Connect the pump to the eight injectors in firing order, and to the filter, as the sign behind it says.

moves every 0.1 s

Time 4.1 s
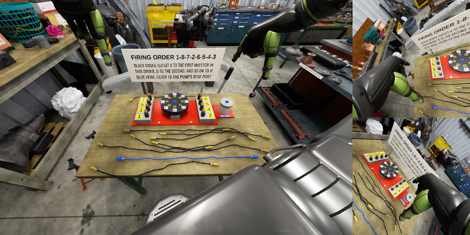C550 R554544335499600500458500591072t515488623i516605624m506544578r490539570l478538563e617545291 L450537337500600499542499409072t515512623i516395624m506457574r490460567l479461559e407514264 E475549

Rr500501496l501501496 L498499499
L494500502501499499500
Rr500500498l500500499 L485503508502496496500e493510502
Rr500500499l500500499 L474508514503492494500e488519504
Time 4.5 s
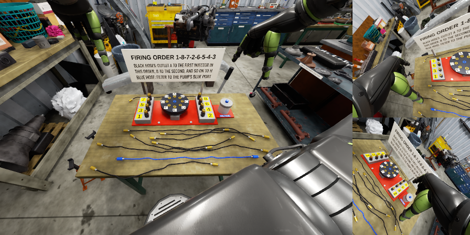C550 R554545335499600500458500591072t515488623i516605624m506543574r490540567l479539560e617545291 L445538340503600501546499411072t515512623i516395624m506457574r490460567l479461559e405516264 E475549

L462515519504489492500e484527504
L450521522505486491500e480534502
L438529523506483491500e477541500
L427538520506480492500e476546498
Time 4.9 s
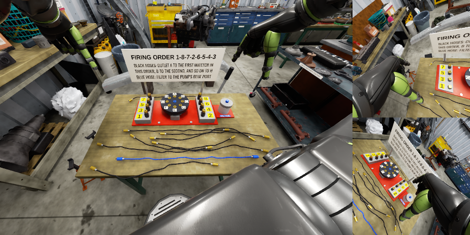C550 R554544335499600500458500591072t515488623i516605624m506543574r490540566l479539559e617545291 L423549350515598511564499423072t515512623i516395624m506457574r490460566l479461559e397530265 E475549

L418547514504477493500e476548492
L412555505503475495500e477549487
L410561495502474497500e479550484
L412564485500474499500e483547482
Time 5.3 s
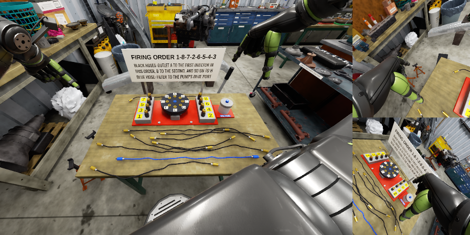C550 R554544335499600500458500591072t515488623i516605624m506543574r490540566l479539559e618546291 L385574351516597519588495452072t515512623i516394624m506457574r490460566l479461559e387552260 E475549

L417562476499476501500e485541479
L427557470498479503500e488536479
R500499498 L438549468497482504500e491529479
L451539470497486504500e494522484
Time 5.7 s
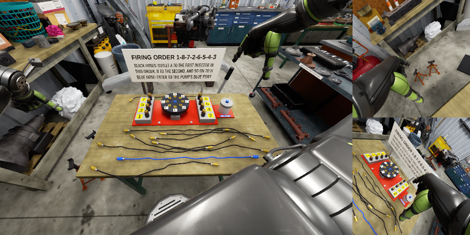C550 R554545335499600500458500591072t515488623i516605624m506543574r490540566l479539559e618546291 L355598339506598519598497480072t515512623i516394624m506457574r490460567l479461559e382567250 E475549

L465527476497490504500e497517487
L481515485498494502500
L493505493499497501500
hold
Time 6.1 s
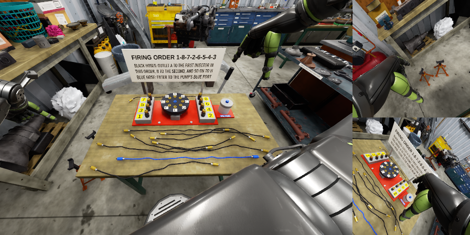C550 R554545335499600500458500591072t515488623i516605624m506543574r490540566l479539559e618546291 L348604334502599517599500488072t515512623i516394624m506457574r490460566l479461559e381572247 E475549

hold
hold
hold
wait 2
L501498498
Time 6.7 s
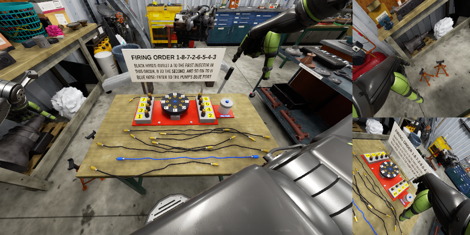C550 R554545335499600500458500591072t515488623i516605624m506543574r490540566l479539559e618546291 L348604334502599517599500488072t515512623i516394624m506457574r490460566l479461559e380572247 E475549

hold
hold
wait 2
R498500498500500502500
R493500498499499505500
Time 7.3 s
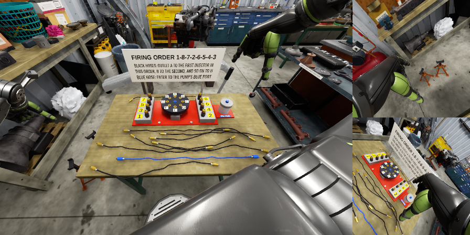C550 R554545335497600499458499591072t515488623i516605624m506543574r490540566l479539559e618546291 L348604334502599517599500488072t515512623i516394624m506457574r490460566l479461559e380572247 E475549

R488501497497498508500
R484502496496498512500
R479501495494498516500
R475500493492498519500
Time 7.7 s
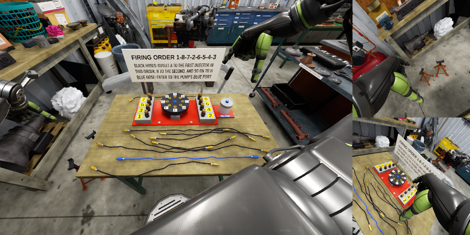C550 R545546334478597492456498590072t515488623i516605624m506543574r490540566l479539559e618549291 L348604334502599517599500488072t515512623i516394624m506457574r490460566l479461559e380572247 E475549

R472497491490498523500
R470494489487498527500
R469488488484498531500
R471482487481499534500
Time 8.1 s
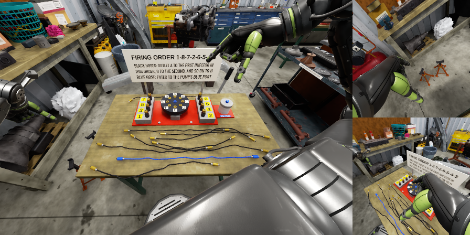C550 R531541329441576472454497589072t515488623i516605624m506543574r490540566l479539559e618556291 L348604334502599517599500488072t515512623i516394624m506457574r490460566l479461559e380572247 E475549

R474475487477499536500
R479468489474499539500
R486462493470500541500e498529495
R496457498466500542500e497529494
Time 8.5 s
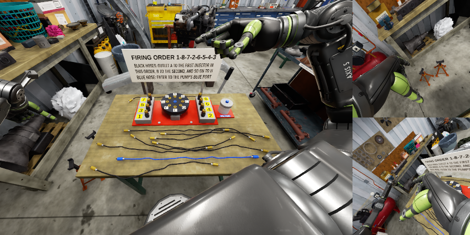C550 R522525325413515452453507588072t515488623i516605624m506543574r490540566l479539559e617568291 L348604334502599517599500488072t515512623i516394624m506457574r490460566l479461559e380572246 E475549

R507455506463499543500e496530494
R518457515460497544500e494531494
R529462523458496545500e493530492
R538469531456495545500e492530491
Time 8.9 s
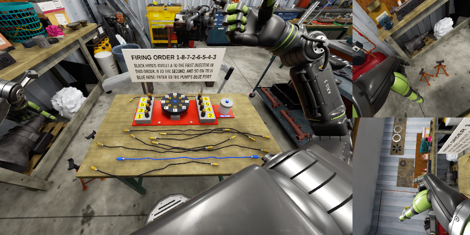C550 R532504333434433466439522576072t515488623i516605624m506543574r490540566l479539559e615581288 L348603334502599517599500488072t515512623i516394624m506457574r490460566l479461559e380572246 E475549

R543480536456493544500e491528492
R544491539457492543500
R543504541457492542500
R539515540458491540500
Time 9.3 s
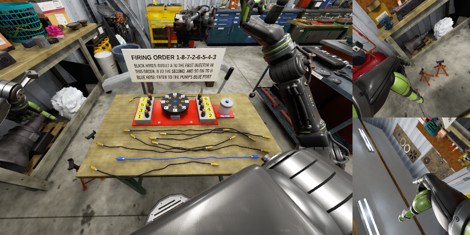C550 R553502353491402518417517553072t515488623i516605624m506543574r490540566l479539559e611592284 L348604334502599517599500488072t515512623i516394624m506457574r490460566l479461559e380572246 E475549

R532527539460491537500
R525537537460492534500e492515497
R518547534460494531500e493512497
R513556530461495528500
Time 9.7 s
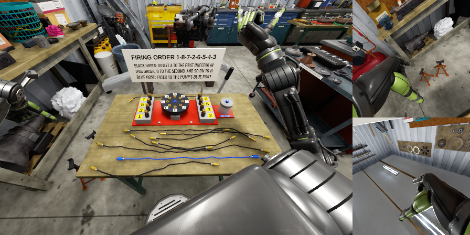C550 R564518369527429565408501539072t515488623i516605624m506543574r490540566l479539559e608598282 L348604334502599517599500488072t515512623i516394624m506457574r490460566l479461559e380572246 E475549

R510562525461496527500
R507567519461498524500
R505570512462500521500e498505496
R504571504463501519500e498506495
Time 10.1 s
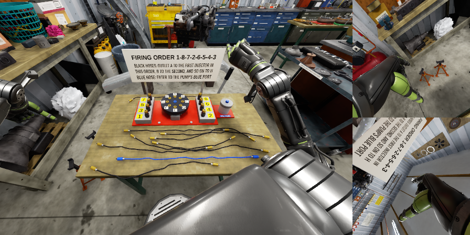C550 R568554379541496591409488540072t515488623i516605624m506543574r490540566l479539559e607601280 L348604334502599517599500488072t515512623i516394624m506457574r490460566l479461559e380572246 E475549

R503569497465502517500
R502564491467503515500
R502558486469504513500
R502551482472504511500
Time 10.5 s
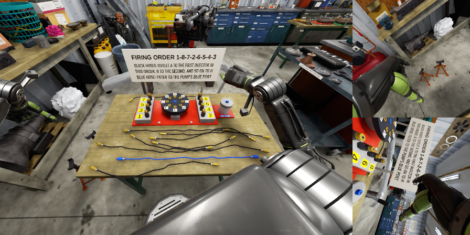C550 R569584374541547578414490550072t515488623i516605624m506543574r490540566l479539559e607603276 L348603334502599517599500488072t515512623i516394624m506457574r490460566l479461559e380572246 E475549

R501544481476504509500
R500536481479504507500
R500529482482503505500
R500521485487502504500
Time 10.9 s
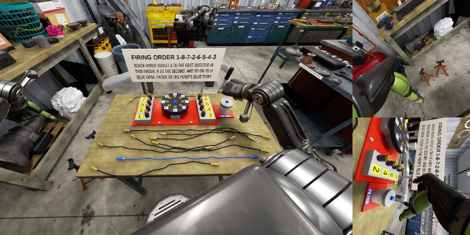C550 R569600366538571559417498556072t515488623i516605624m506543574r490540566l479539559e607603274 L348603334502599517599500488072t515512623i516394624m506457574r490460566l479461559e380572247 E475549

R500515488490502503500
R500508492494502502500
R500502496
R500500498499500500500
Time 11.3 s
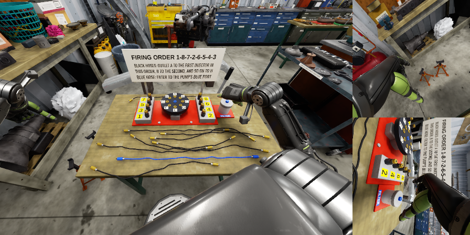C550 R569604363537576552419500558072t515488623i516605624m506543574r490540566l479539559e607603273 L348604334502599517599500488072t515512623i516394624m506457574r490460566l479461559e380572247 E475549

R500499499
hold
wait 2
R500498499
R500497498
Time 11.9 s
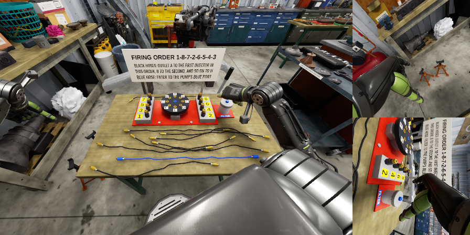C550 R569604363537577552419500558072t515488623i516605624m506543574r490540566l479539559e607603273 L348604334502599517599500488072t515512623i516394624m506457574r490460566l479461559e380572247 E475549

hold
hold
hold
B501500496
B502501485
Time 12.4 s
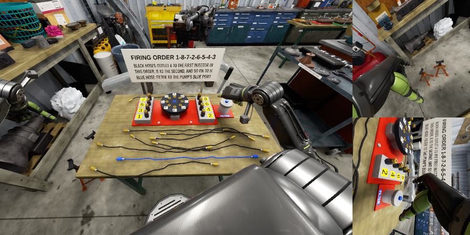C550 R569604363537577552419500558072t515488623i516605624m506543574r490540566l479539559e607603274 L348603334502599517599500488072t515512623i516394624m506457574r490460566l479461559e380572247 E475549

B504503470
B507504456
B509504445
B510505437
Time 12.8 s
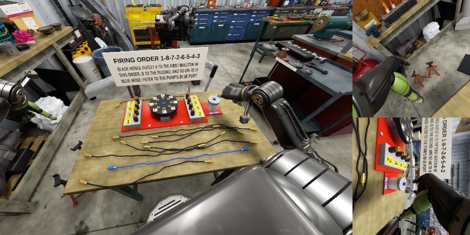C550 R569604363537577552419500558072t515488623i516605624m506543574r490540566l479539559e607603276 L348604334502599517599500488072t515512623i516394624m506457574r490460566l479461559e381572244 E475549

B510506431
B511506427
B511505428
B511505432
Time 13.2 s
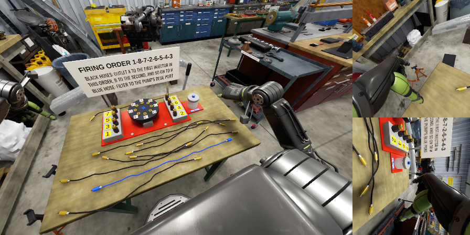C550 R569603363537577552419500558072t515488623i516605624m506543574r490540566l479539559e607603276 L348604334502599517599500488072t515512623i516394624m506457574r490460566l479461559e380572243 E475549

B509505440
R500499499 B508504450
B506503462
B504502475
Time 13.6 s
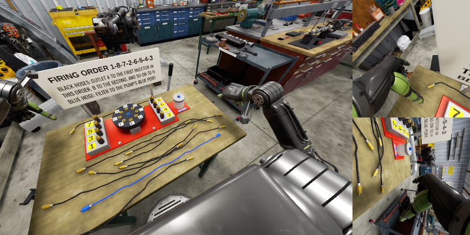C550 R569604363537577552419500558072t515488623i516605624m506543574r490540566l479539559e607603274 L348604333502599517599500488072t515512623i516394624m506457574r490460566l479461559e381572245 E475549

hold
hold
hold
hold
